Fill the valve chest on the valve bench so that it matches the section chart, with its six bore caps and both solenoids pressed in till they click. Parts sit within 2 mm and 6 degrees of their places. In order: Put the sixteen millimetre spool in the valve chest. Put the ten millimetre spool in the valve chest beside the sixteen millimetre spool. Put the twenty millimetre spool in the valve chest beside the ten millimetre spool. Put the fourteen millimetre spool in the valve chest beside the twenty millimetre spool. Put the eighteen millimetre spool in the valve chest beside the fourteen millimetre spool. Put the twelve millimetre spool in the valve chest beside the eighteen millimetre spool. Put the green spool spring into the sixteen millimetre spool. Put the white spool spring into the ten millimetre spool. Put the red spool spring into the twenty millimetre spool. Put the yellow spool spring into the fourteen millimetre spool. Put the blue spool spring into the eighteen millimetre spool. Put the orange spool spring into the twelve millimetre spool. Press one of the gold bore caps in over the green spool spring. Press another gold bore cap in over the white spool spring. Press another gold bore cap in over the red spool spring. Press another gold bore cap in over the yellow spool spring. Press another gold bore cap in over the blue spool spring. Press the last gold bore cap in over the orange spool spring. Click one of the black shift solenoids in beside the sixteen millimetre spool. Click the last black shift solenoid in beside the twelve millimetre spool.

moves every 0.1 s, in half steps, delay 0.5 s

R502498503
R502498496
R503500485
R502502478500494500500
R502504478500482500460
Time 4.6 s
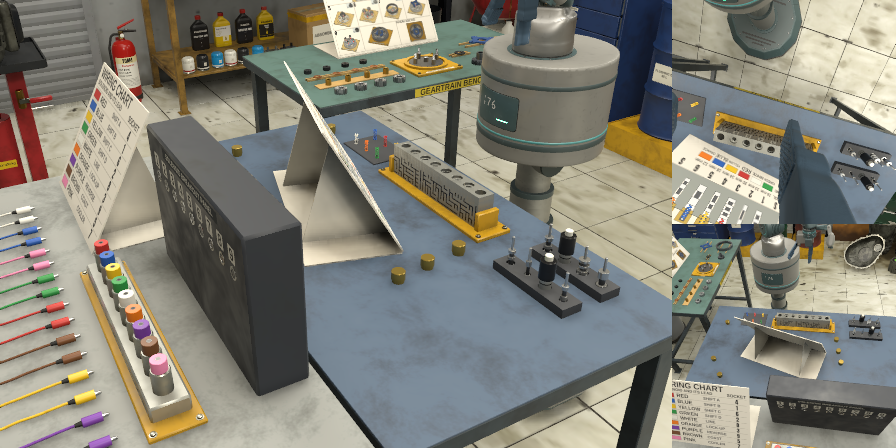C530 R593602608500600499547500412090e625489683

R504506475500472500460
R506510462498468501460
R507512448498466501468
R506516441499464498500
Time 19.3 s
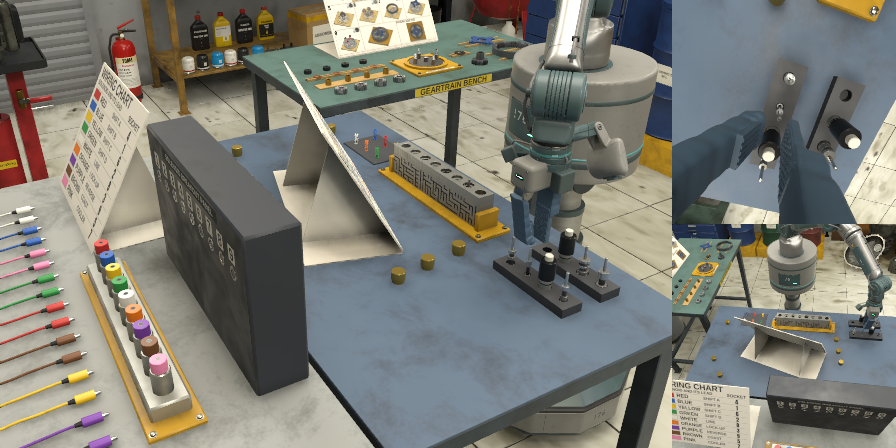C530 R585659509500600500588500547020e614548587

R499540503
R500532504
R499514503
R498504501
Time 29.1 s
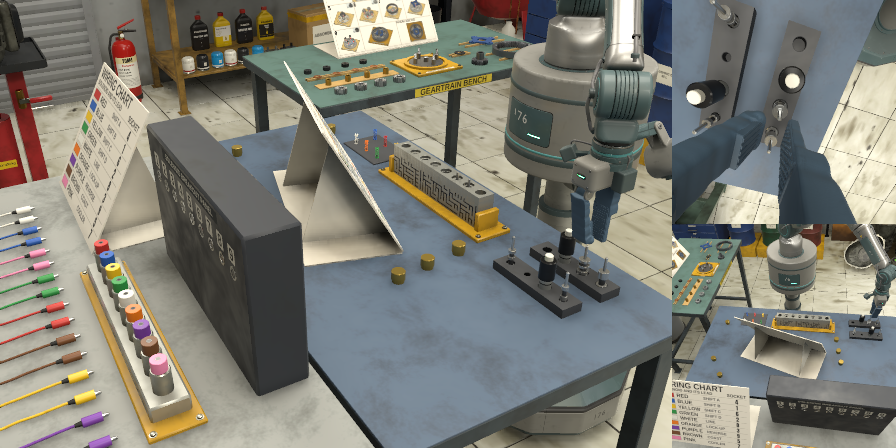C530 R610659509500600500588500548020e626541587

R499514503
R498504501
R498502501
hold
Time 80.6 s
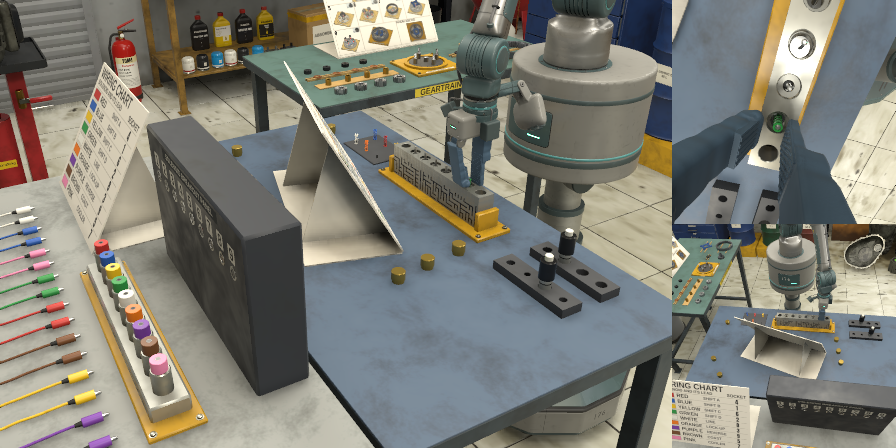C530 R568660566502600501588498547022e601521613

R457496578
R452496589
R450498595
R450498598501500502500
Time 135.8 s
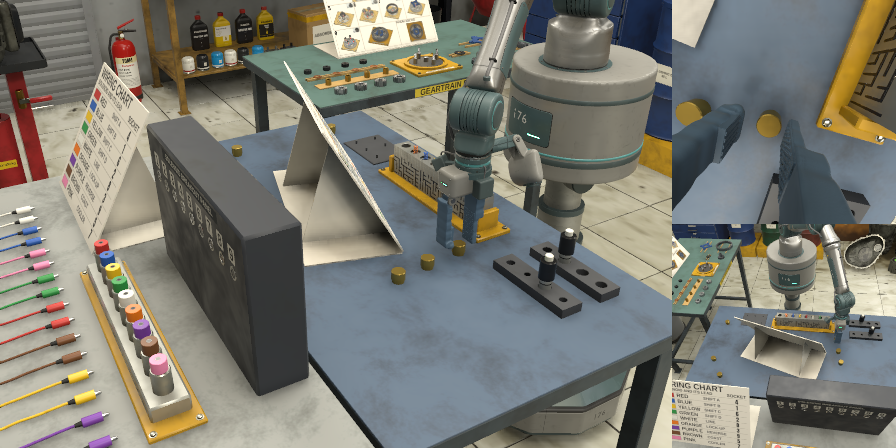C530 R560675536500600500588500547040e597547596

R502496503500500500460
hold
R501496502
hold
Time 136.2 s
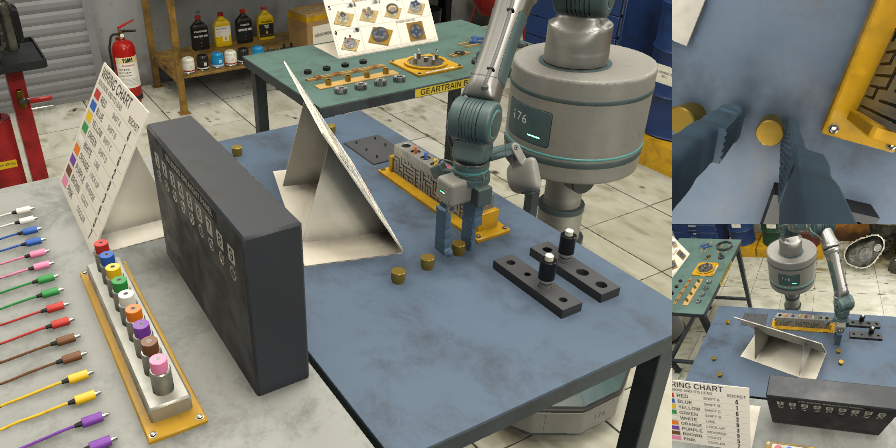C530 R559679536500600500588500547040e596549595

hold
R500490504
R500484504
R501480502
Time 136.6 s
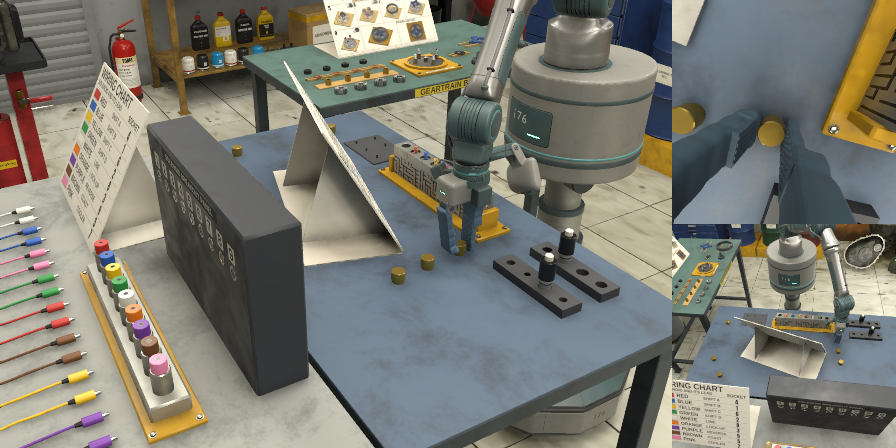C530 R559679536500600500588500547025e596550595

R501480502
hold
hold
hold
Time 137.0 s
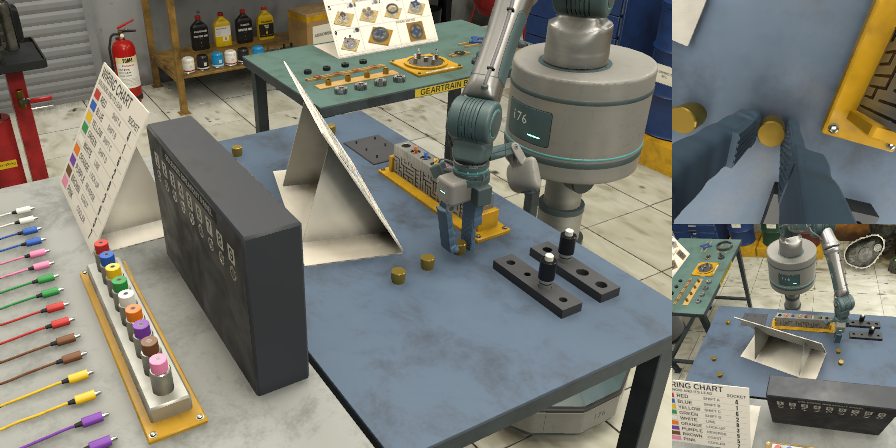C530 R559678536500600500588500547025e596549595

hold
R502484503
R502468508
R506452522
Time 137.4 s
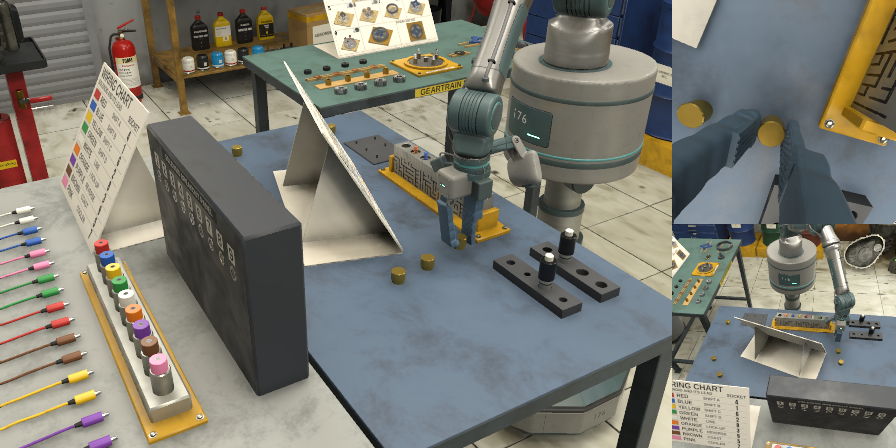C530 R559676536500600500588500547025e596547596

R510444542
R515438563
R520436576
R522438584
R522440587
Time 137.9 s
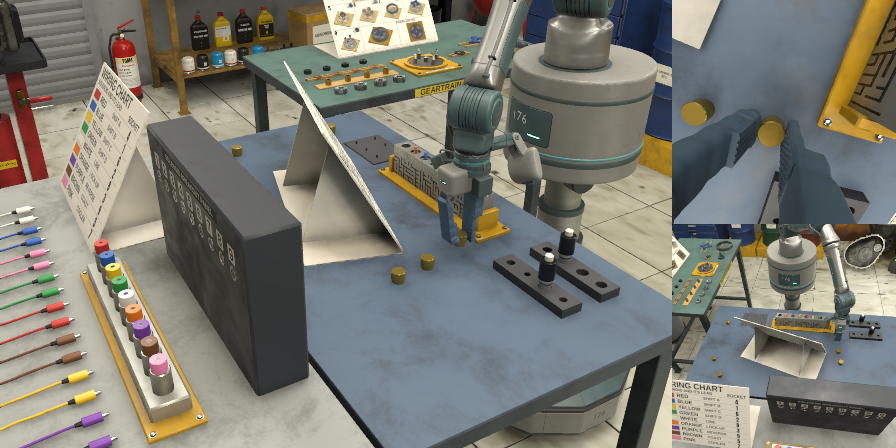C530 R559673536500600500588500547025e597545597

R520446583
R519452574
R515466554
R508482534
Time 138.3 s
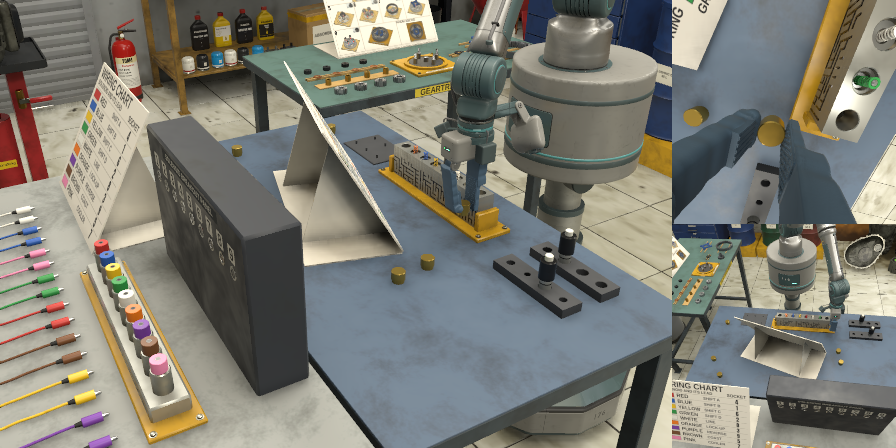C530 R562661547500600499588501547025e600530605

R504494516
R501496506
R502496503
hold
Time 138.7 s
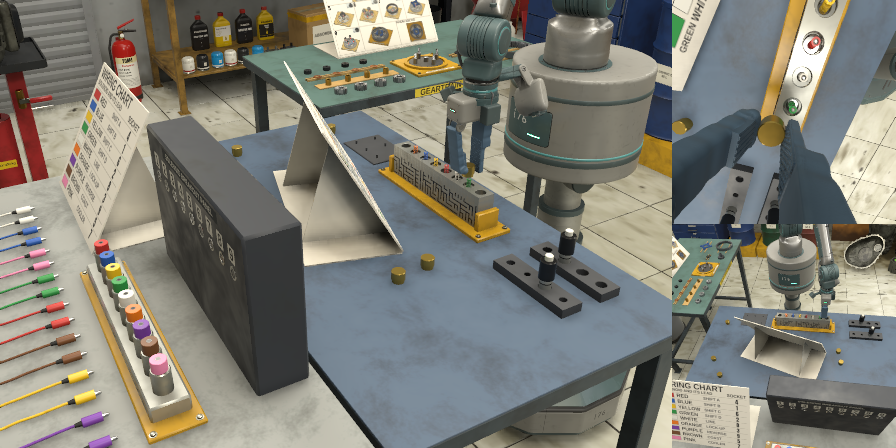C530 R566650564500600499588501547025e604516617

hold
hold
R504506502501500497500
R505516501501500495500
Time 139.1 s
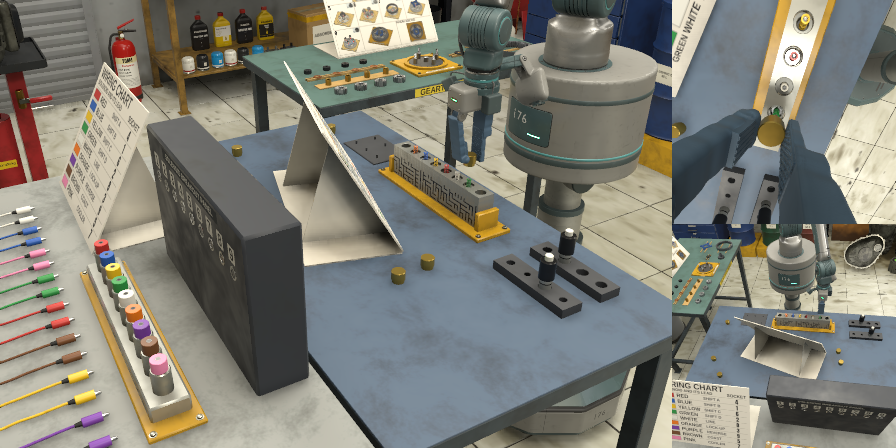C530 R567648568500600500588500547025e605514620

R504530502
R502538503
R502532503
R502522503
R501516502
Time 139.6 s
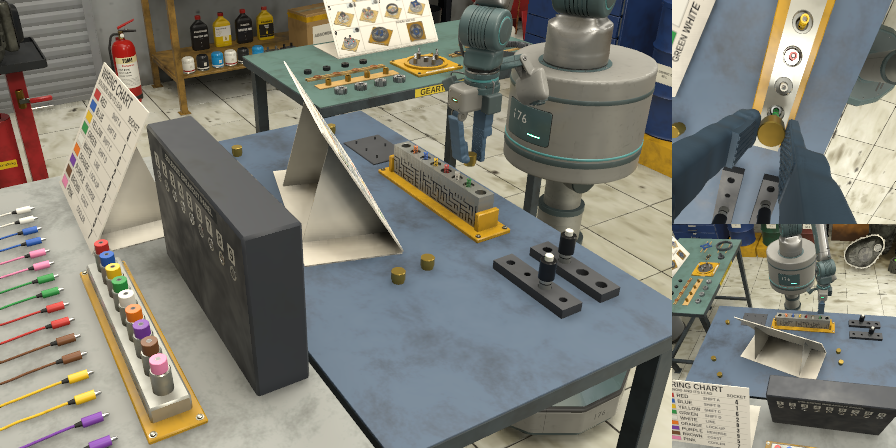C530 R568649568501600500588499547025e605514620

R501514502
R501514502
R501512502
R502512503
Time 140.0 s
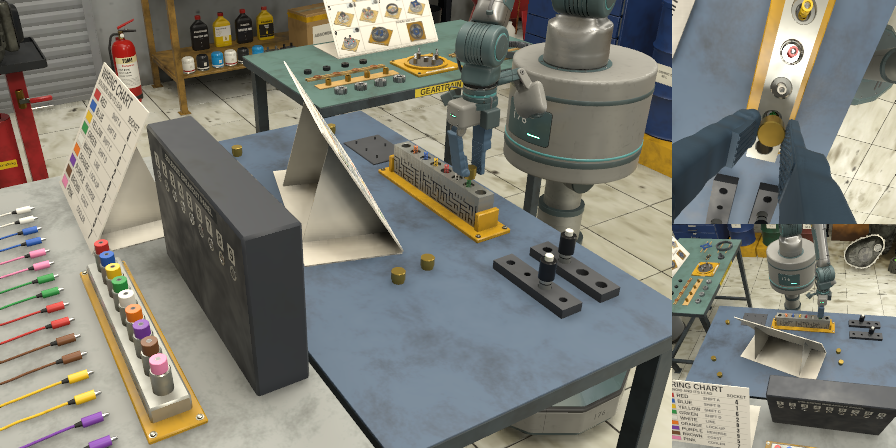C530 R568656568503600501588497547025e602518616

R502510503
R502510503
hold
hold
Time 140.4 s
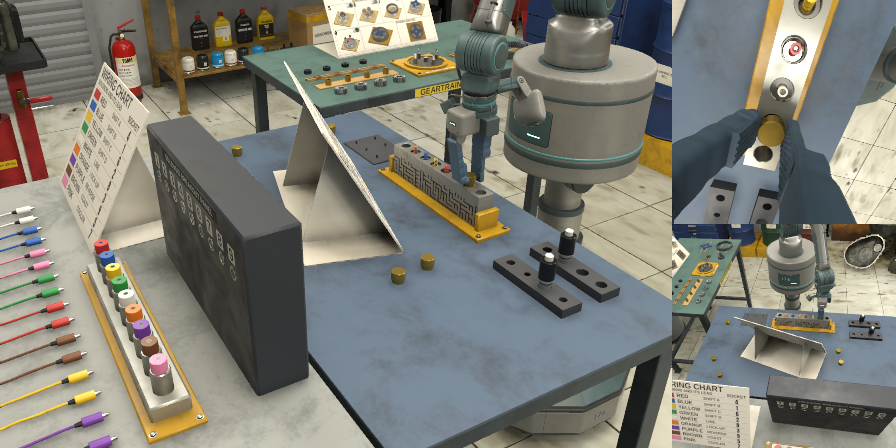C530 R568660568503600501588497547025e601520615

R502502503
R502496503
R502494503
hold
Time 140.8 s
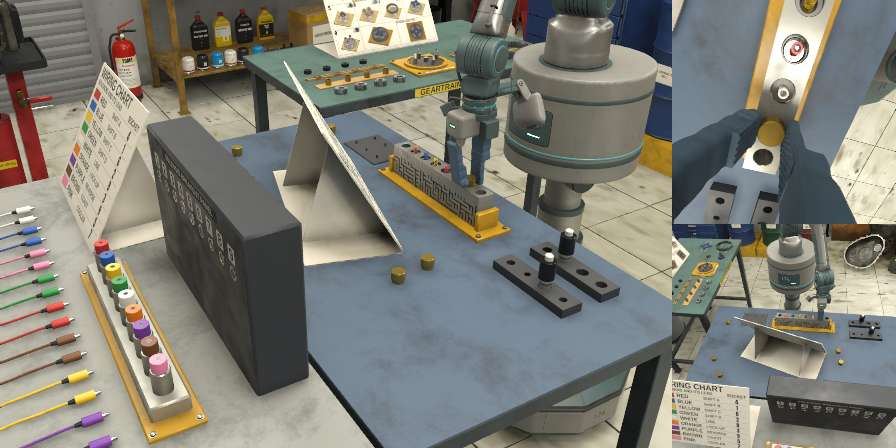C530 R568661568502600500588498547025e601521614

hold
R502496503
R502498503500500500515
R502500503
hold
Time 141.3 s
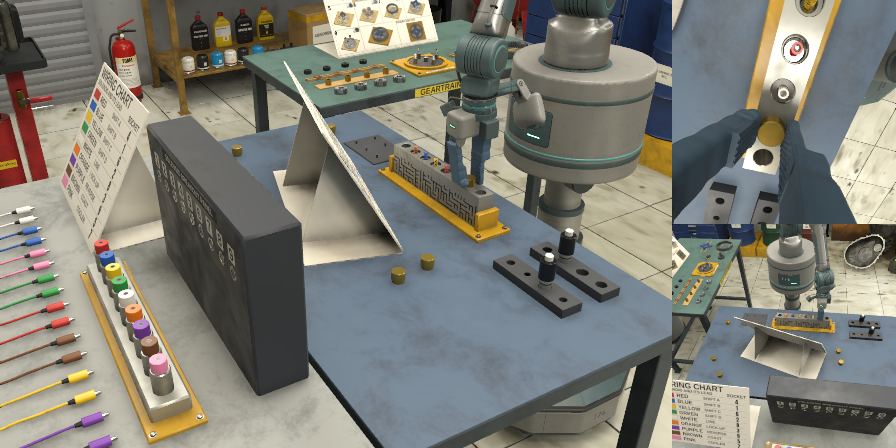C530 R568661568502600501588498547025e601521614

hold
hold
R505496504
R507496505
R506494506
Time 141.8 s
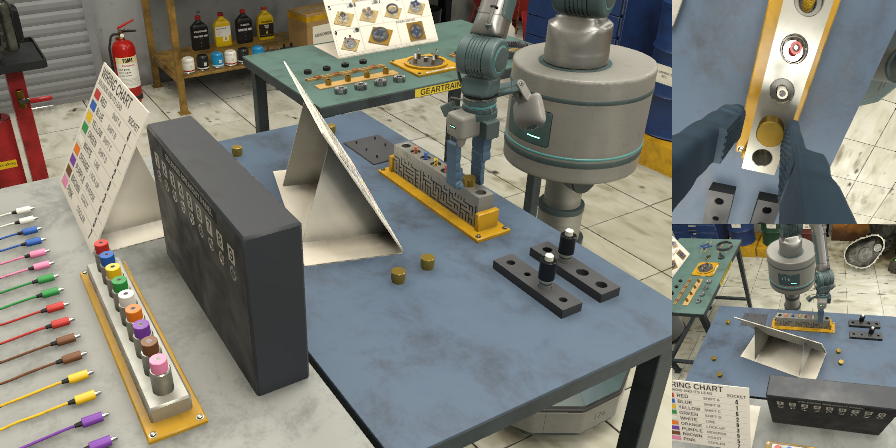C530 R568661568502600501588498547040e601521614

R503490505
R502480503
R501470502
R498460497
R493460488500498500500
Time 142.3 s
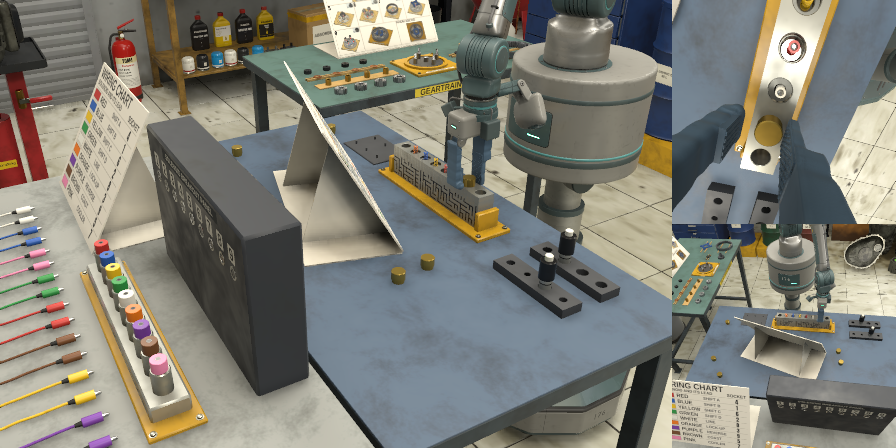C530 R569661569502600501588497547040e601521614

R483478475500496500500
R474502458500496500500
R463522438500494500500
R455530424498492501500
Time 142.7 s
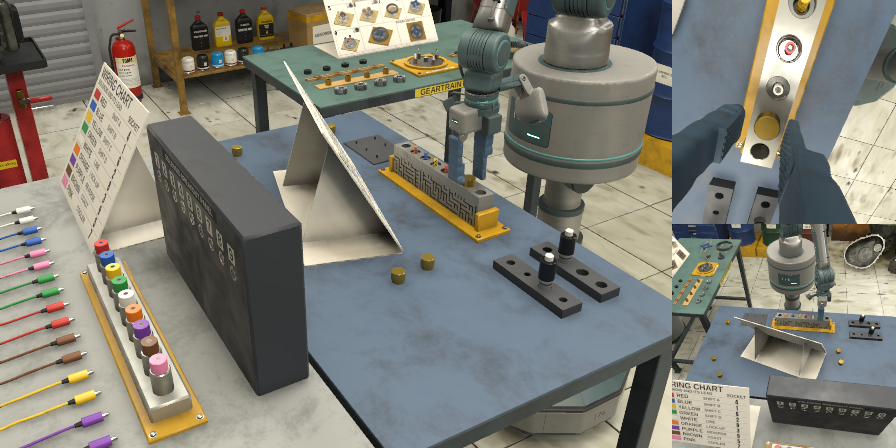C530 R569658569502600501588498547040e602518616

R451534418499490503500
R450534416498488504500
R450534416498488504500
R451534418497490502500
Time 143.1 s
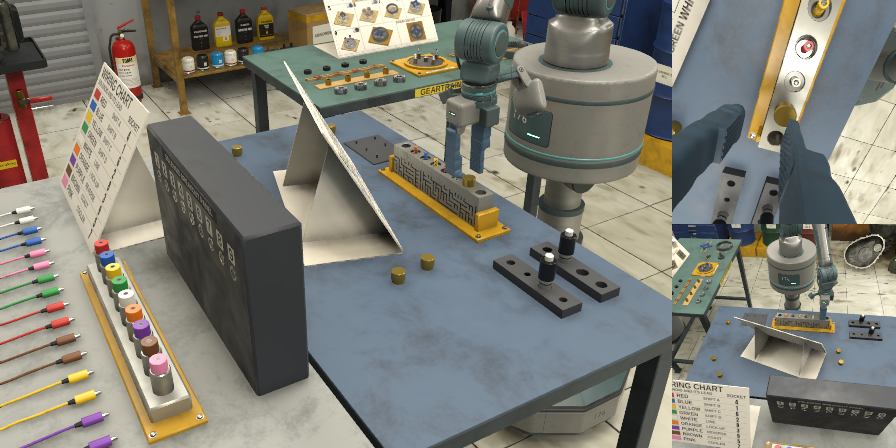C530 R566654563502600501587497549040e602519615

R453536421497490502500
R458536430498490504500
R472530451
R485522474497498502500
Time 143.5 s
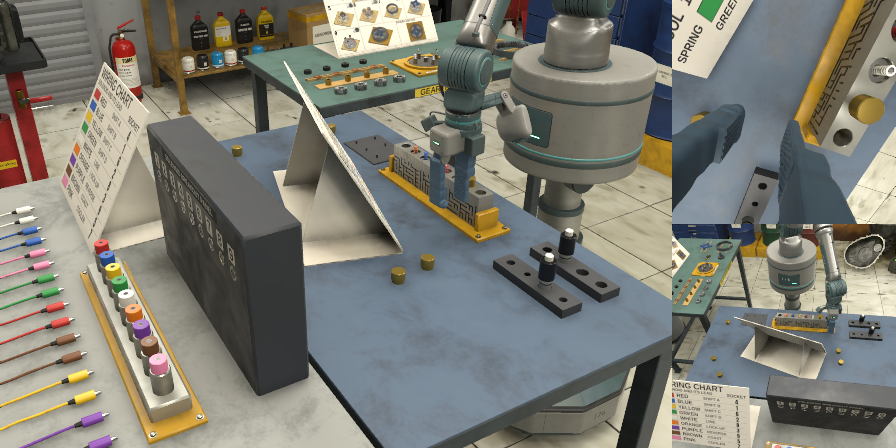C530 R556661546502600501583498555040e596534604

R493510492
R498502501
hold
hold
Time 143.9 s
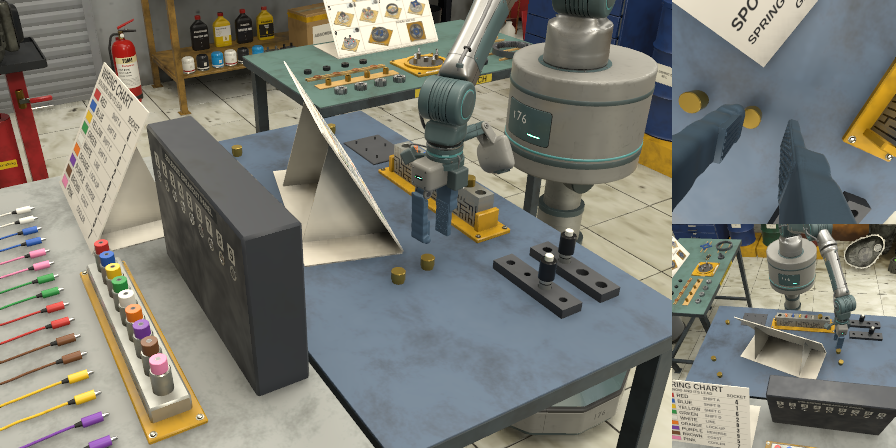C530 R546669529501600501579499561040e591555596

R501512502
R501526502
R501530502
R500522500
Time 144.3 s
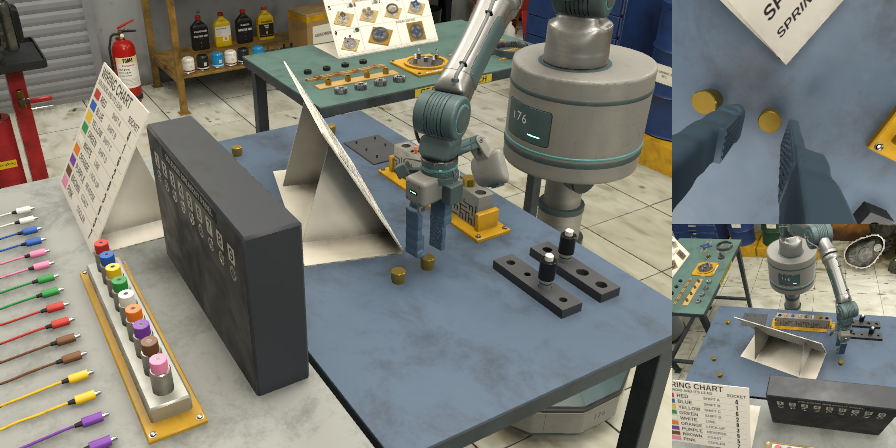C530 R544672525500600500578500562040e590561594

R498512501
R498504501
R499500503
hold
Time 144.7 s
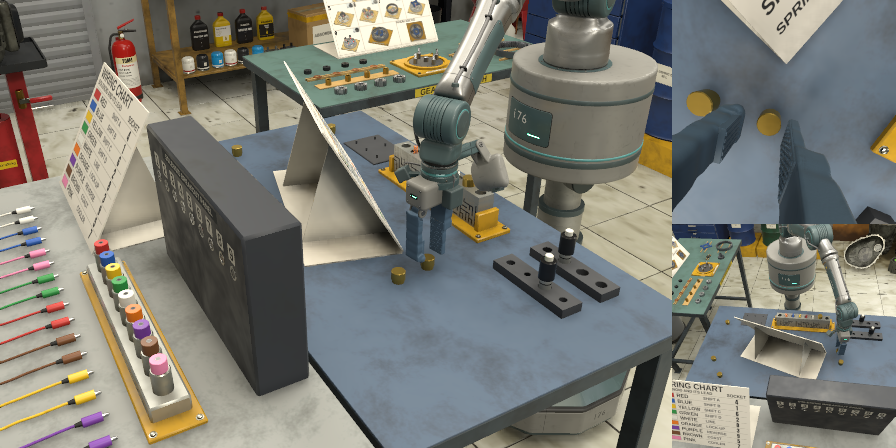C530 R544675525500600500578500562040e590563593

R502498503500500500460
hold
hold
hold
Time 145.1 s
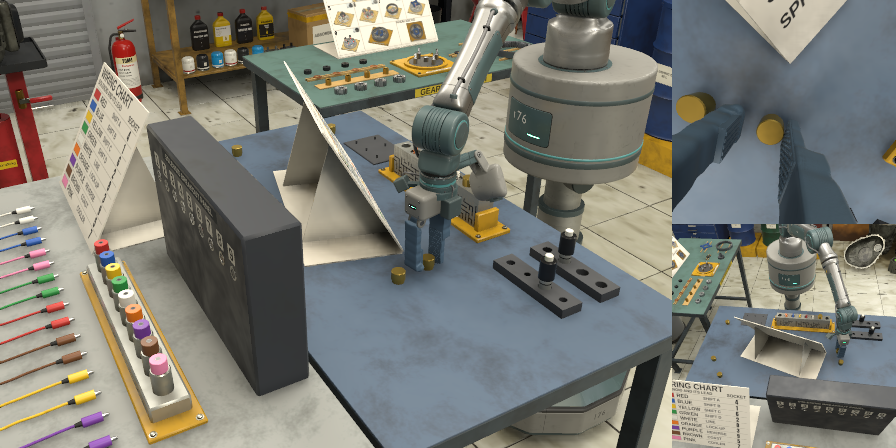C530 R543679524500600500578500562040e590566593

hold
hold
R499494503
R499488503
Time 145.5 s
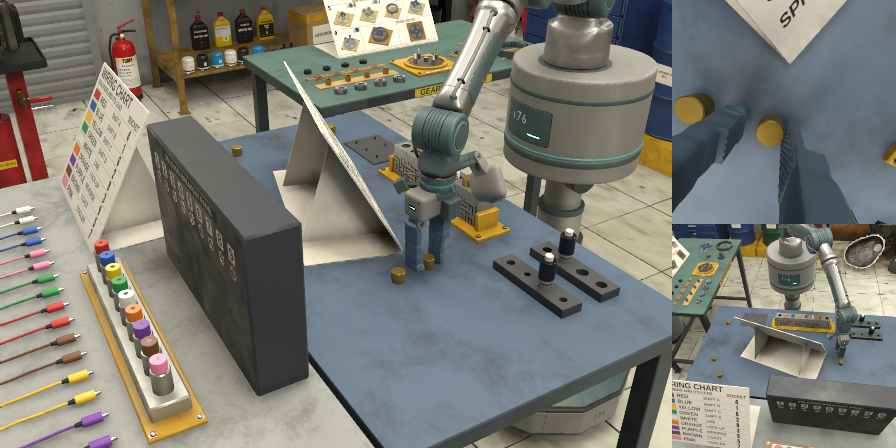C530 R543679524500600500578500562030e589566593

R501482502
R502480503
R502482503
R502486503
hold
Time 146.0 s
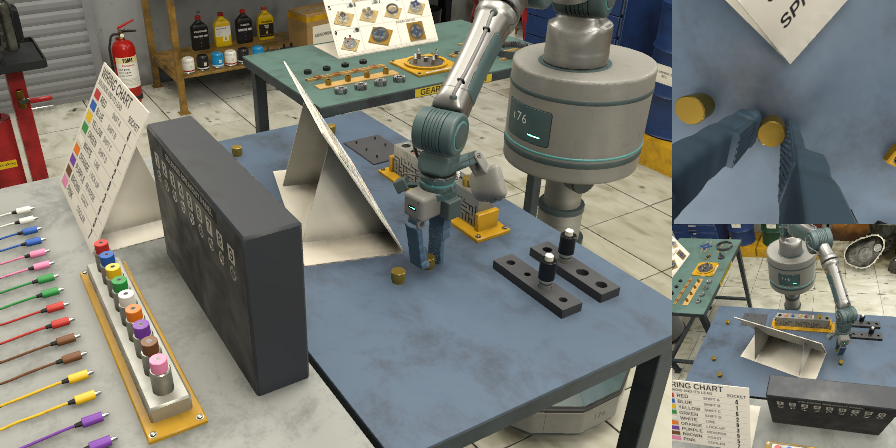C530 R543679524500600500578500562025e589566593

hold
hold
R501482506
R505466513
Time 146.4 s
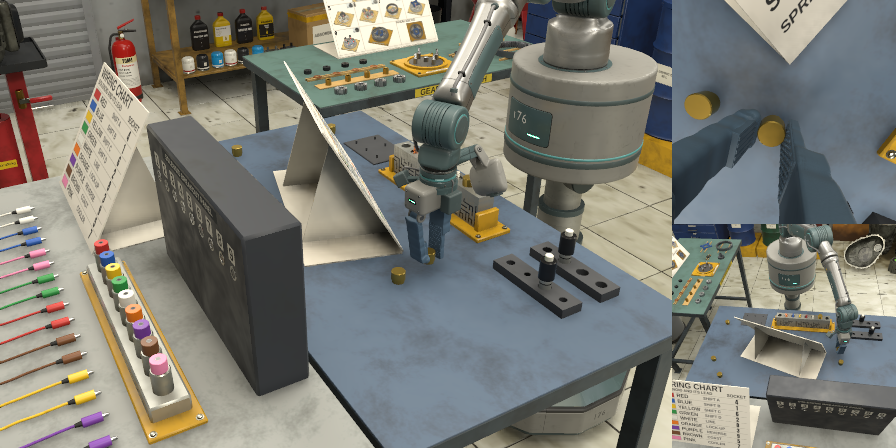C530 R543676524500600500578500562025e590564593

R514454536500502500500
R524450562500506500500
R532448585500508500500
R538450596501510497500
R541452601502510496500
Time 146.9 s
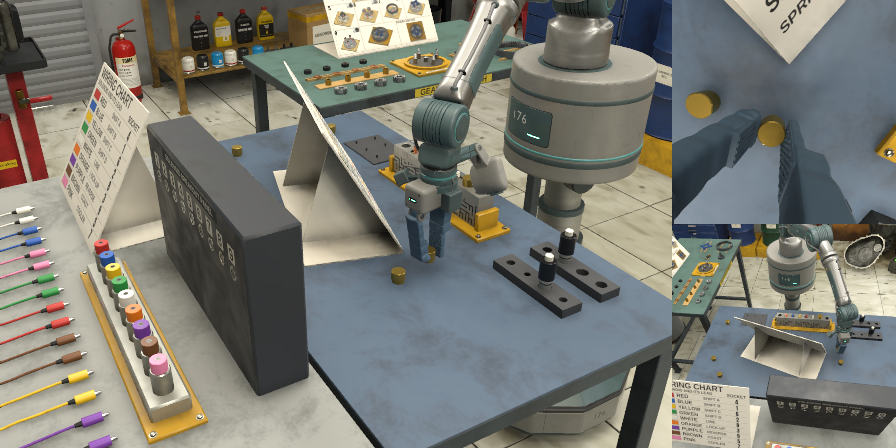C530 R543675525500600500578500562025e590563593

R539454602503510498500
R539454602502510499500
R539454602502510499500
R538454598502510496500
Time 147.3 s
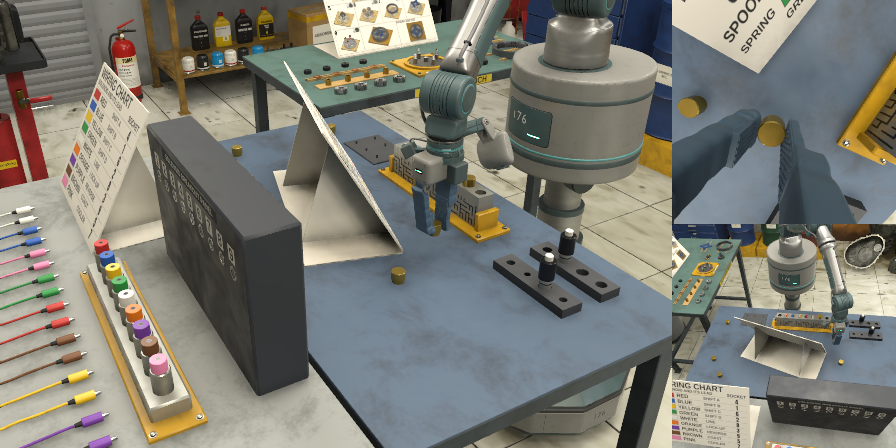C530 R546667533499600499580501560025e592545600

R534460589502510496500
R526472566
R518484543
R507494521
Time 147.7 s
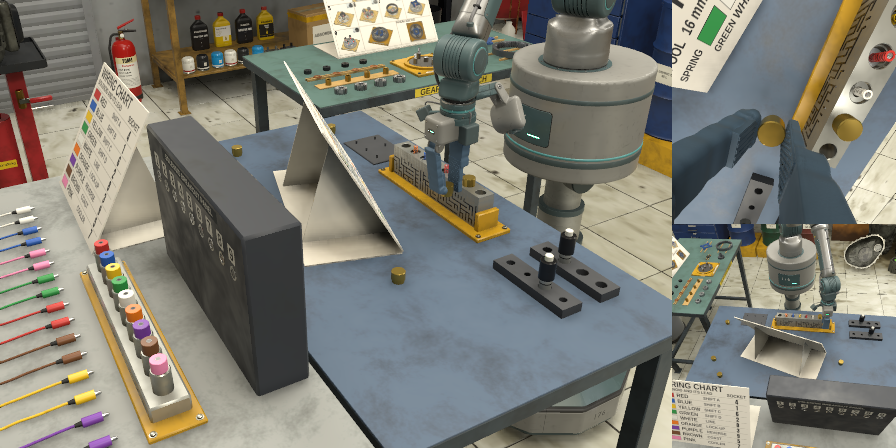C530 R556656556500600499585500553025e597526612

R502498508
hold
hold
R502510503
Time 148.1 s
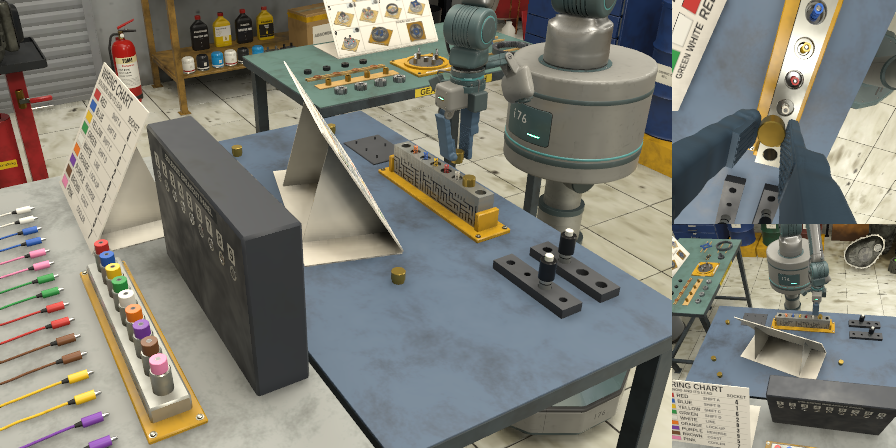C530 R562649573501600499588499548025e602513623

R502524503
R501534502
R498536501
R499530503
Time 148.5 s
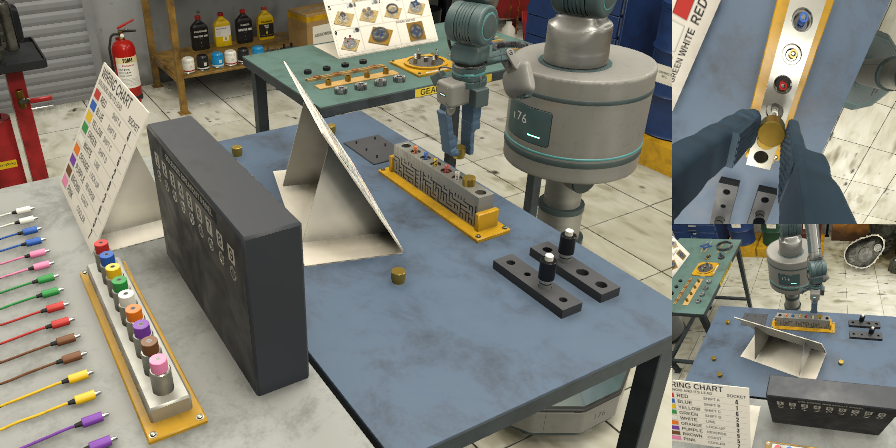C530 R563648577502600500588498548025e603512624

R502522503
R502514503
R501512502
R501512502
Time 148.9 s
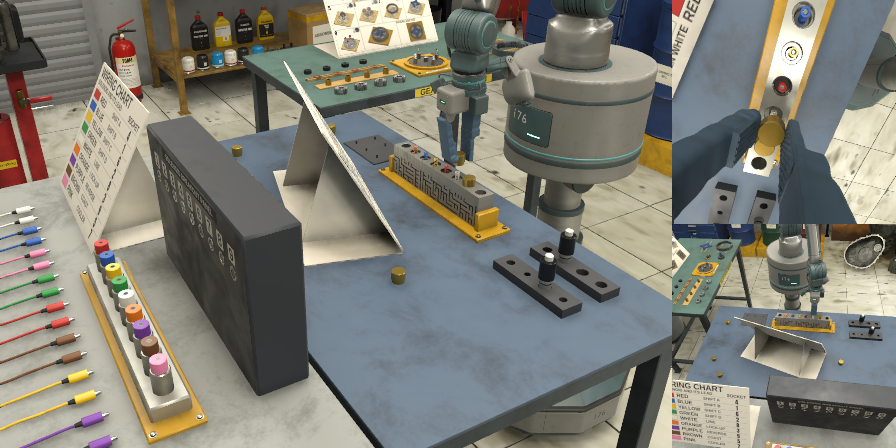C530 R563653577502600501588498548025e601514622

R501514502
R501512502
R501512502
hold
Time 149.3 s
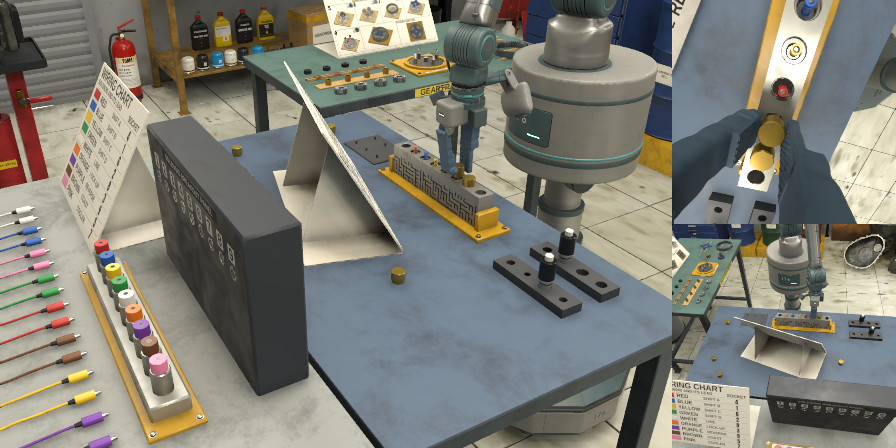C530 R563659577502600500588498548025e599518619

hold
R501502502
R501496502
R501494502
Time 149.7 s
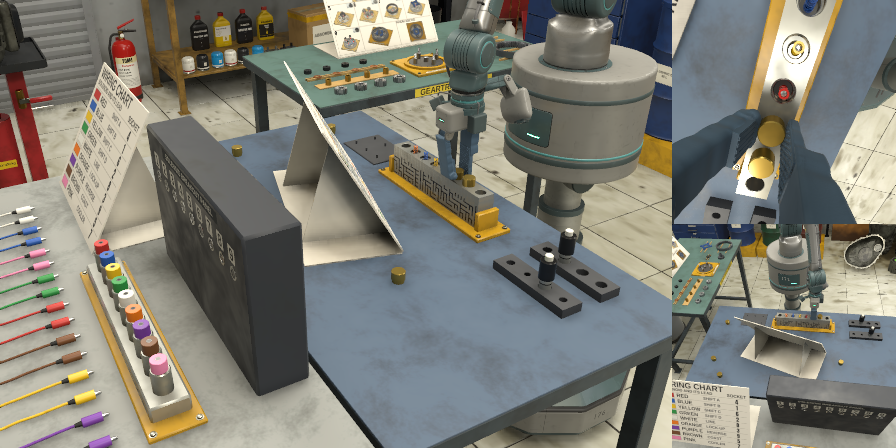C530 R563661577501600500588499548025e598519618

hold
hold
R501496502
R501498502500500500515
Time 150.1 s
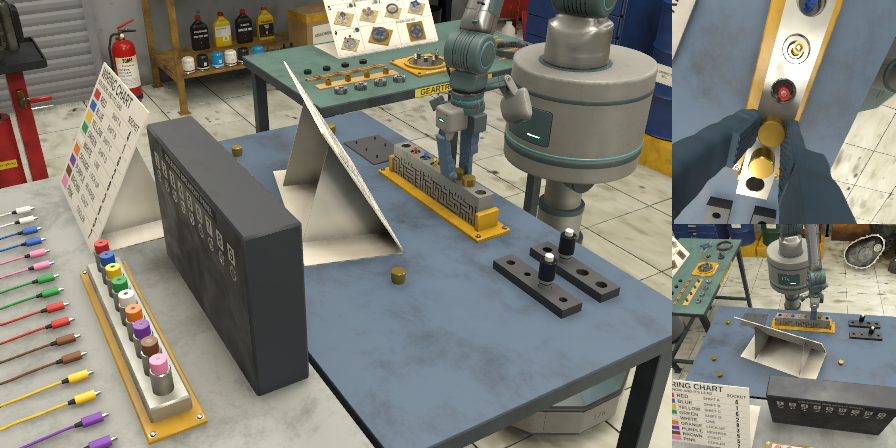C530 R563661577501600500588499548024e598519618

R501500502
hold
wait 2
R502498503
R506496506
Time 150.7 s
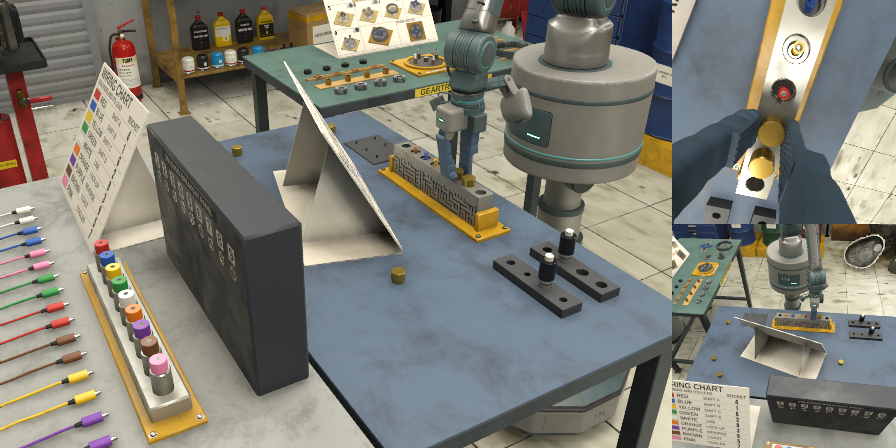C530 R563661577501600500588499548024e598519618

R507494505
R505490504
R502478503
R502468499
R504462486500504500500
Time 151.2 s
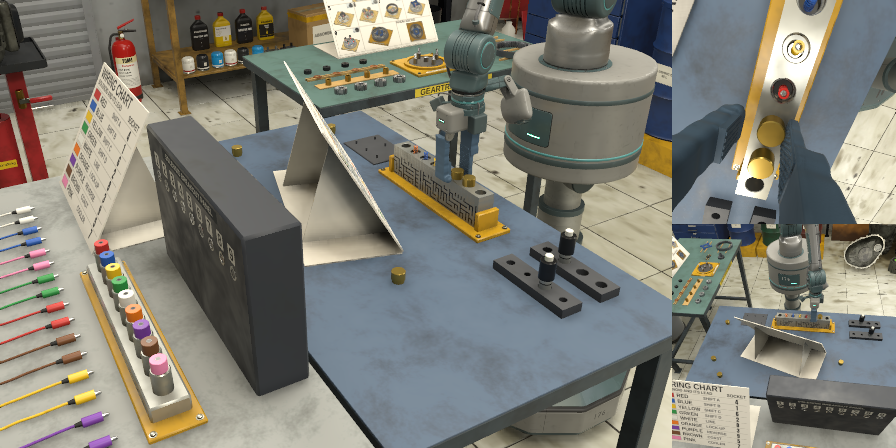C530 R563662576501600500588499548040e598519618

R506466469500508500500
R508482440500512500500
R511502418500514500500
R514514400500518500500
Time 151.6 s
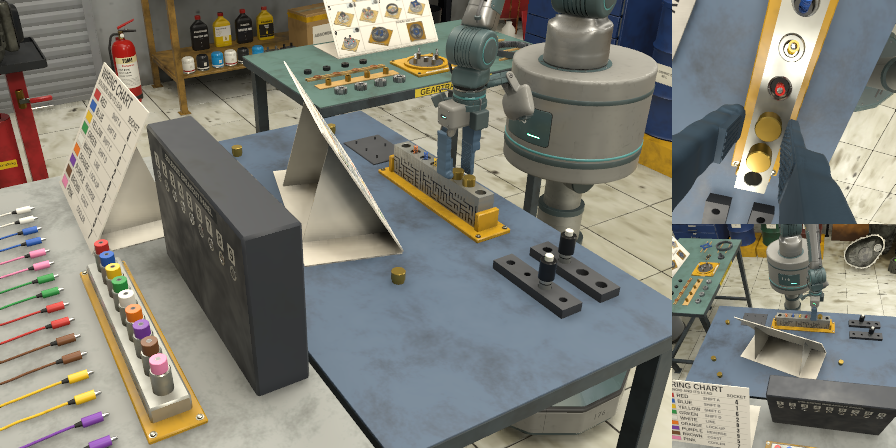C530 R564659577501600500588499548040e599518619

R515516393500520500500
R517516392499522503500
R515518393499524503500
R515518393498524501500
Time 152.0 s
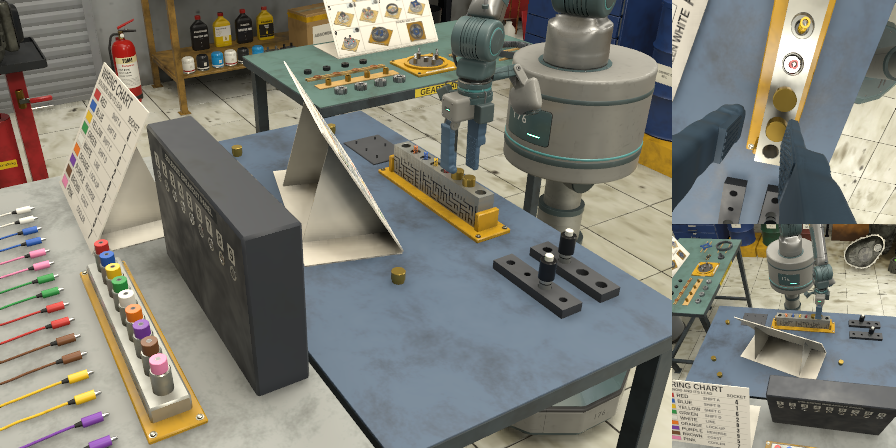C530 R566654567501600500591499542040e602517618

R515520393497524499500
R517520392497522502500
R515520393497522502500
R514520395497522502500
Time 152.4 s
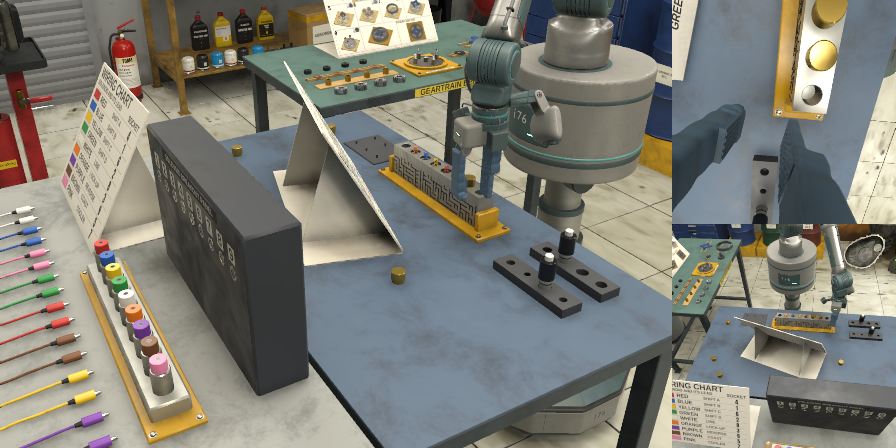C530 R569658544501600501596499528040e604527606

R513518405497520502500
R511512430498514501500
R508506457498508501500
R501502481
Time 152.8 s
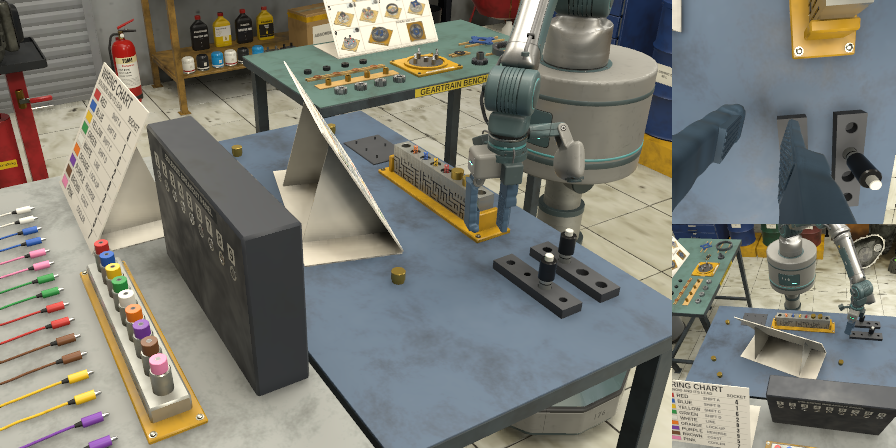C530 R572662521500600501599500511040e606542593

hold
R501496502497500499500
R502496503
hold
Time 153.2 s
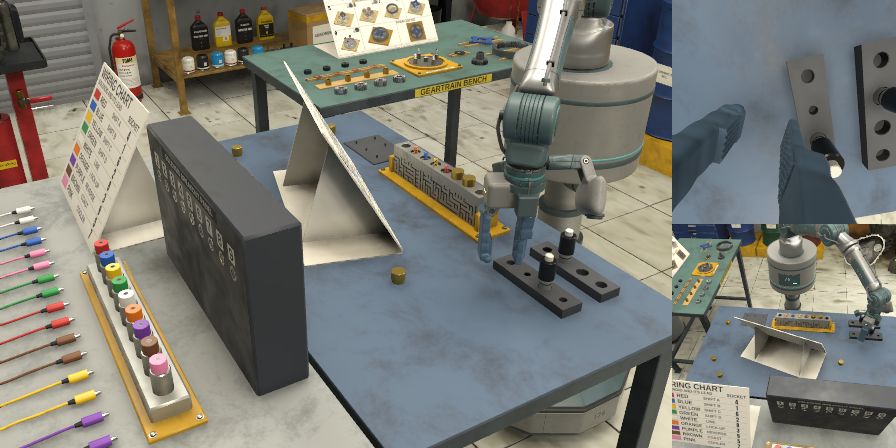C530 R575666503500600501600500498040e608562584

hold
B506495500
B516486500
B528476500
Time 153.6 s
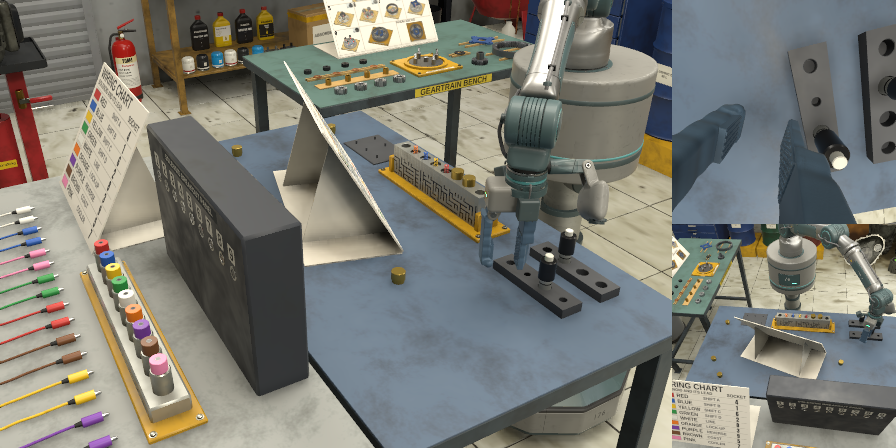C530 R575666501500600500600500497040e608565583

B537469500
B543464500
B545461500
B544462499
